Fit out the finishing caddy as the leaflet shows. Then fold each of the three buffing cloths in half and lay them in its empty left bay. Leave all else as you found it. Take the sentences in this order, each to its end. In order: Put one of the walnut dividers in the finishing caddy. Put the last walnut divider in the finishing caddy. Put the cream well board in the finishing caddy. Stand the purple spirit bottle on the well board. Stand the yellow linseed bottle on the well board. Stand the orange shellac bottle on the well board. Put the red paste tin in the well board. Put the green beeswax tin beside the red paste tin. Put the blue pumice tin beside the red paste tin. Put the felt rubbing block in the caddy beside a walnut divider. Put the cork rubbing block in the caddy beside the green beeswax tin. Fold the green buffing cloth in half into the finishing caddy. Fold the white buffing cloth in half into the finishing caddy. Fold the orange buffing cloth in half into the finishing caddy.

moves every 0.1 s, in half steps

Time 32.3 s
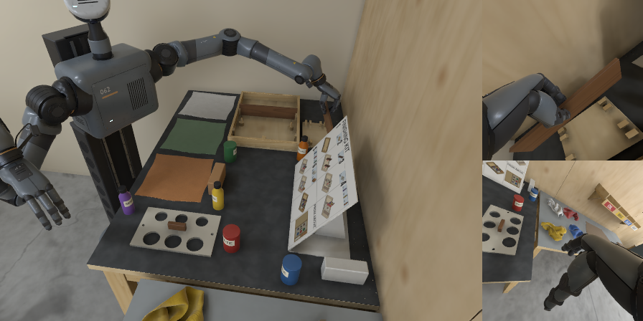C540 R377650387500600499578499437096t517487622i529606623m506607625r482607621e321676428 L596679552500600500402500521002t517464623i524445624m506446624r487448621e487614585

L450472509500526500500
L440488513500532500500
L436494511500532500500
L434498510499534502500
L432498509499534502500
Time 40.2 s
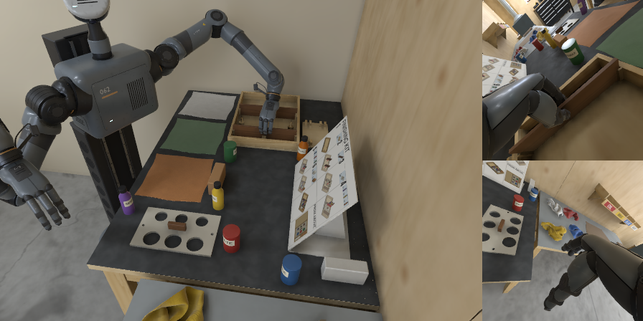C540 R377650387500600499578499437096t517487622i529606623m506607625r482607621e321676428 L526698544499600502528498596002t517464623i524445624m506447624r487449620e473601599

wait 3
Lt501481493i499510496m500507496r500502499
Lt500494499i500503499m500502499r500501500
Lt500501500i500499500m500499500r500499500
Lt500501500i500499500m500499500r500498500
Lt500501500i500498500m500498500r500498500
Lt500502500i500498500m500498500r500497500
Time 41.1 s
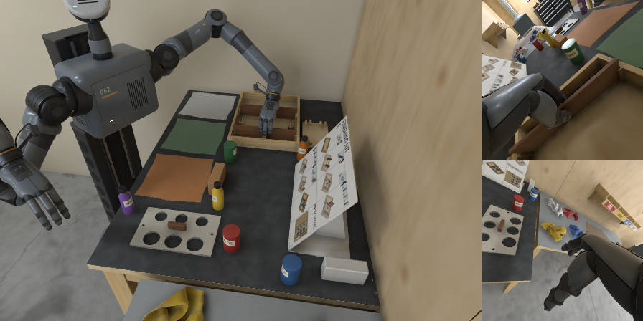C540 R377650387500600499578499437096t517487622i529606623m506607625r482607621e321676428 L526698544499600502528498596007t517467624i524442625m506445625r487447620e473601599

Lt500506500i501494500m500491500r499492500
Lt500511499i501489500m500486500r499490500
L500500500t500512500i501486500m500486500r499486500
Lt500508500m500490500
Lr499491501
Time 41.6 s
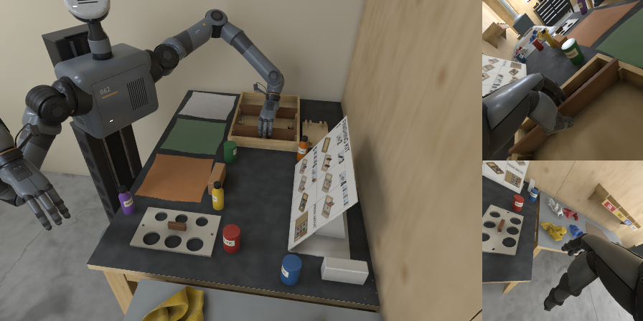C540 R377650387500600499578499437096t517487622i529606623m506607625r482607621e321676428 L526698544499600502528498596035t517479624i526428625m506428625r485431620e473601599

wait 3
Lr500499500
hold
hold
L500490500
L500478500
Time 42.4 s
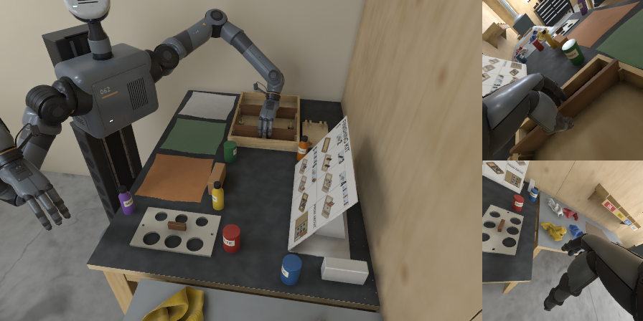C540 R377650387500600499578499437096t517487622i529606623m506607625r482607621e321676428 L526697544499600502528498596037t517480624i526427625m506427625r485427621e473600599

L500464500
L499450502
L499434502
L499424497t500501500i500498500m500498500r500498500
L492422488
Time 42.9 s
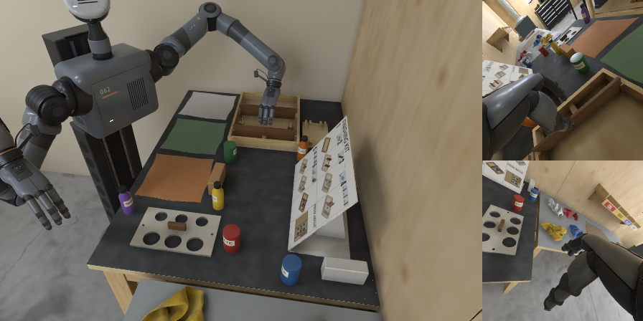C540 R377650387500600499578499437096t517487622i529606623m506607625r482607621e321676428 L526683544499600502528498596037t517480624i526427625m506427625r485426621e467594601

L485428476m500498500
L471448457t500501500
L458470438
L451486424
L446494415500498500500
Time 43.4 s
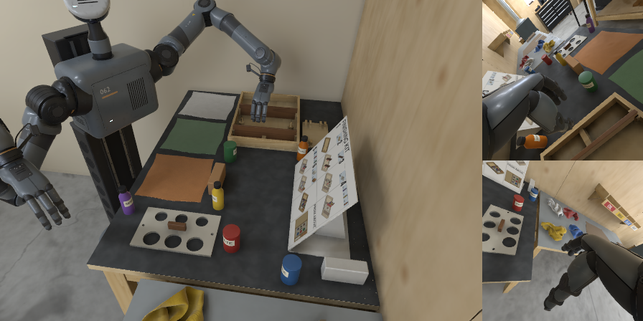C540 R377650387500600499578499437096t517487622i529606623m506607625r482607621e321676428 L517671531499600502528498596040t517481624i526425625m506425625r485425621e463590602

L443498411
L441498411497498501500
L443498411497498501500
L443498411498498499500
L443498411
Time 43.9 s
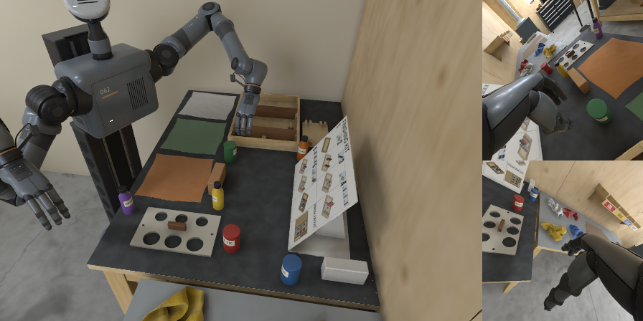C540 R377650387500600499578499437096t517487622i529606623m506607625r482607621e321676428 L501670504500600502526498597040t517481624i526425625m506425625r485425621e469593599

L443498411500498500500
L443498411
L443498411497498501500
L443498411497496501500
L443498411e554552443
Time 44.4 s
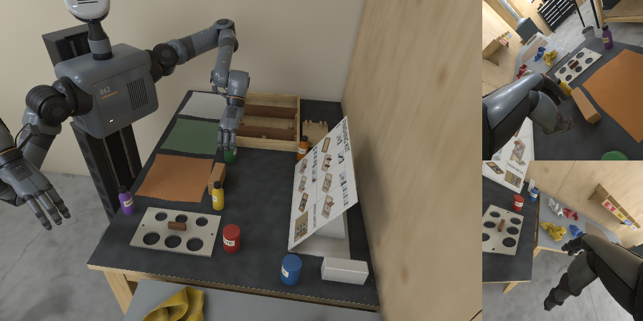C540 R377650387500600499578499437096t517487622i529606623m506607625r482607621e321676428 L485670479499600502524499597040t517481624i526425625m506425625r485425621e482607590

L443498411
L441498411498498499500
L443498411
L444498414
L444498414500498500500
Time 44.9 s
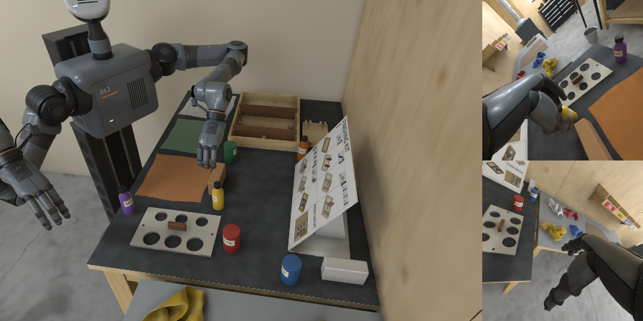C540 R377650387500600499578499437096t517487622i529606623m506607625r482607621e321676428 L470669455499600501523499597040t517481624i526425625m506425625r485425621e495621568

L443498411e519530393
L443498411498498499500e510520393
L442498413
L442498413498498499500
L446500415
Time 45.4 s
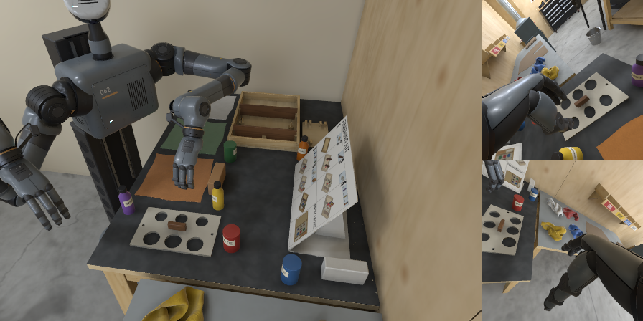C540 R377650387500600499578499437096t517487622i529606623m506607625r482607621e321676428 L455669430500600501521499598040t517481624i526425625m506425625r485425621e497627538

L453512424498498499500
L459524438
L473540457
L484552471
L493560486
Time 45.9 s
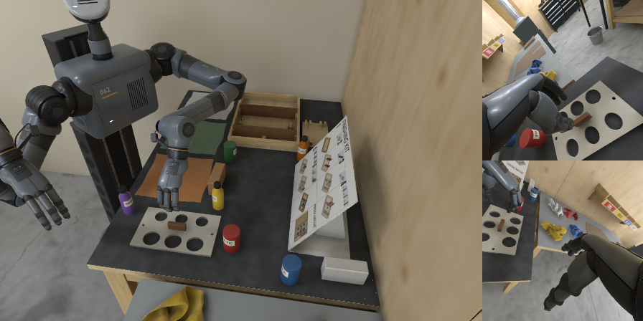C540 R377650387500600499578499437096t517487622i529606623m506607625r482607621e321676428 L446678417500600501520499598040t517481624i526425625m506425625r485425621e492633521

L498564495
L503560499500498500500
L500552500
L500544500e495516502
L502536501
